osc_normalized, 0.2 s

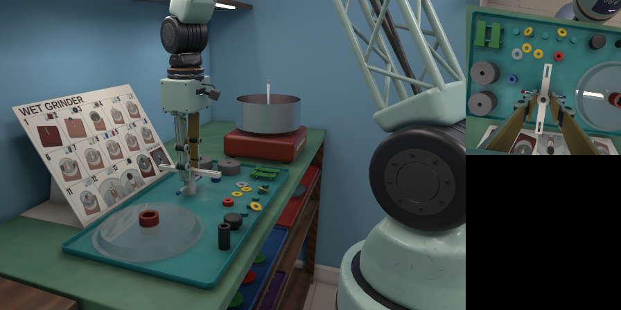R 563 -249 72, 1 0 -100, -2 100 0, 34. Base. Camera 114 549 408, 36 -88 -31, -93 -38 0

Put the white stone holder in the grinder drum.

[0.002, 0.001, 0.000, 0.000, 0.000, 0.000, 0.72, 0.000, 0.000, 0.000]
